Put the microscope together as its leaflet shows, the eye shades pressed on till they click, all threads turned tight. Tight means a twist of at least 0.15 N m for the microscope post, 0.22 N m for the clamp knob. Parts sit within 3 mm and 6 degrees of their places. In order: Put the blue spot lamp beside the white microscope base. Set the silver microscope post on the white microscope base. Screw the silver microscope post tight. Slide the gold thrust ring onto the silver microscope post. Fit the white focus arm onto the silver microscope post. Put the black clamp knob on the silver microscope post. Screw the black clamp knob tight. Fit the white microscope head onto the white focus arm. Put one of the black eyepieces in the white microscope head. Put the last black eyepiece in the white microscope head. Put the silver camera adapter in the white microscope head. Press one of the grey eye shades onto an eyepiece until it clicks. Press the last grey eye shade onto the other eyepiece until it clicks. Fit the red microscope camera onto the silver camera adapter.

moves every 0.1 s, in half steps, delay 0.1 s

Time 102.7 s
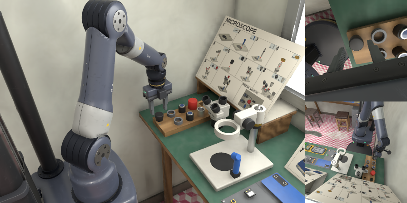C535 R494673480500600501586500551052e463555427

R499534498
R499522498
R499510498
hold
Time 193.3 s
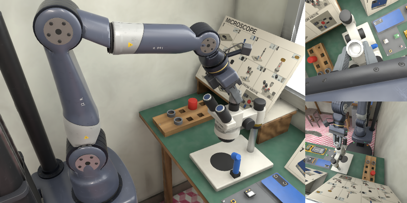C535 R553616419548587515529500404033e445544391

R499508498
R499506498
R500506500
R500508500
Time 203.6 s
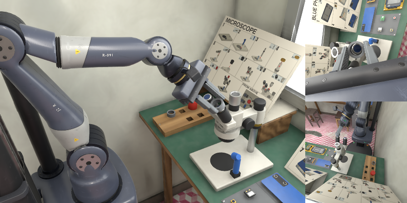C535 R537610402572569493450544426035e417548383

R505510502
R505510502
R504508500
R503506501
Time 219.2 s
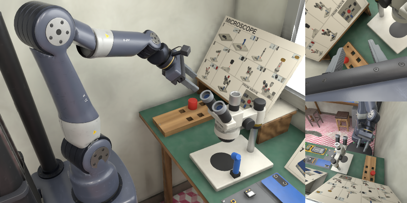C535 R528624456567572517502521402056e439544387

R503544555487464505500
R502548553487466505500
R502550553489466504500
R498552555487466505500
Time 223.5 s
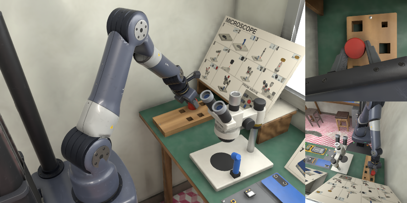C535 R532679500539586534565500424041e476564435

R500462496
R503450490
R504438479
R509428464500502500500
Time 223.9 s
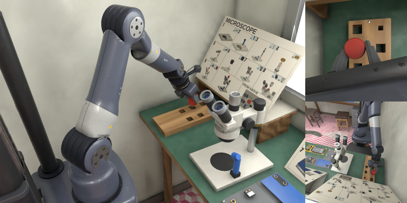C535 R532670498539586534565500424041e474561431

R512420450500506500500
R515418440500508500500
R516420433500510500500
R519424430500512500500
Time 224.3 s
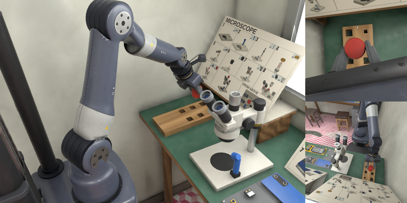C535 R535653487540586532562500422041e467553419

R520426427500512500500
R521426425500514500500
R520428425500516500500
R521426423500516500500
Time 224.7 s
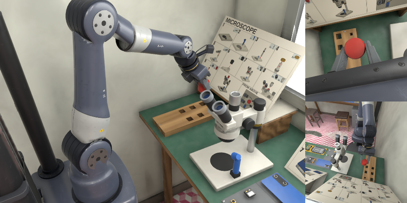C535 R539637471543586528554501416041e459547406

R521428423500516500500
R521432423498516501500
R522432420497514499500
R524434419499514498500
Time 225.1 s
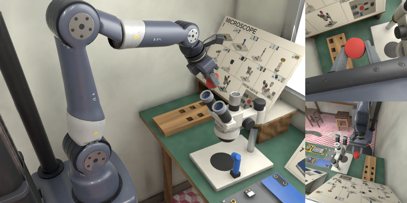C535 R544622454546586523544501410041e451545396

R523436418500514500500
R523438418500514500500
R523440418500512500500
R523446418500510500500
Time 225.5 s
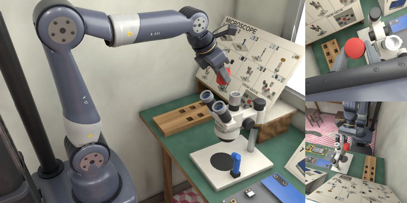C535 R549608437548586519535501406041e445544391

R521460423
R518476432
R512494450497502499500
R508512471
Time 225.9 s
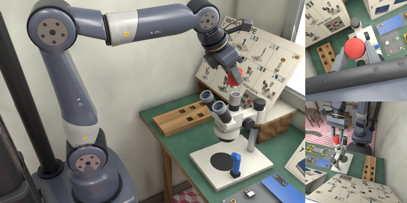C535 R553600421548586517532501405041e442544390

R504518488
hold
hold
hold
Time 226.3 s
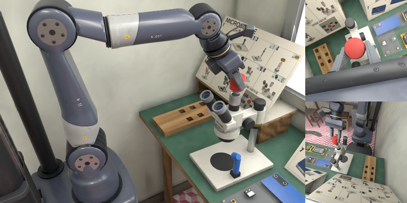C535 R553603418549586516532500405041e442544390

hold
hold
R501500502
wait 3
R499500498
R498504501
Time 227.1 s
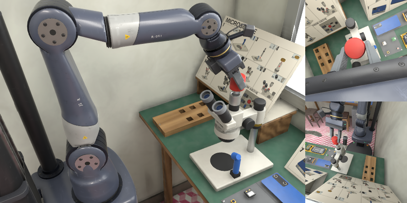C535 R554603419549586516532500405041e443544390

R498508501
R500510500
R499512498
R499512498
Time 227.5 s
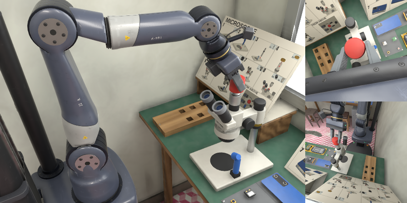C535 R554605419549586516532500405041e443544390

R499510498
R500510500
R500508500
R499506498
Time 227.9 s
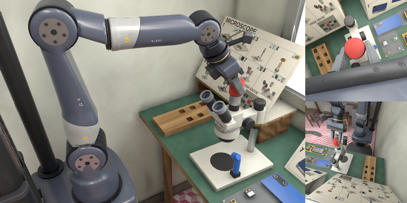C535 R554608419549586516532500405041e443544390

R499506498
R500506500
R500504500
R500508500
R500510500
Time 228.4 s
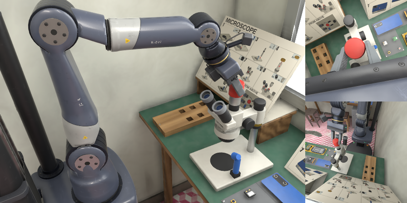C535 R553609419549586516532500405041e443544390

R500500500500500500500
hold
hold
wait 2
R500500500500500500518
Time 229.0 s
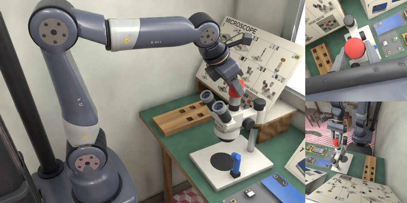C535 R553609419549586516532500405041e443544390

hold
hold
hold
hold
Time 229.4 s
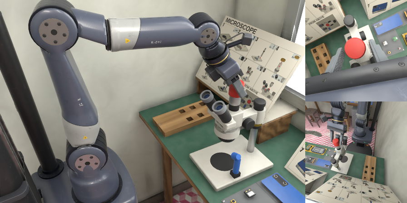C535 R553609419549586516532500405059e443544390

R497492497
R491482495
R484468493
R477460492
R473450492
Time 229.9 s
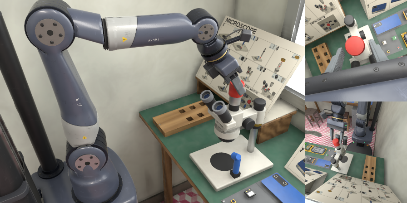C535 R552605418549586516532500405059e441544390

R472442490
R475442491
R479450491
R484462493
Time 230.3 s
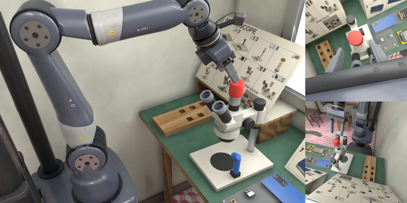C535 R545592416549585516532500405059e433545388

R490474496
R495484498
hold
hold
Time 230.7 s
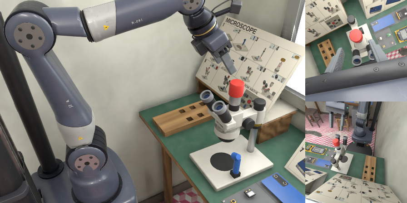C535 R543586415549585516532500405059e432545388

hold
hold
hold
hold
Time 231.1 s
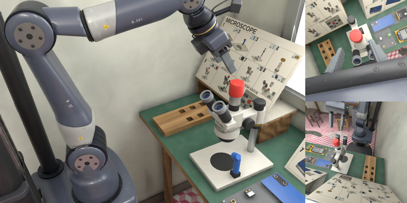C535 R543587415549586516532500405059e432545388

hold
hold
hold
hold
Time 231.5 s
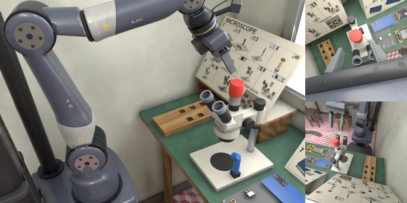C535 R543587415549586516532500405059e432545388

done
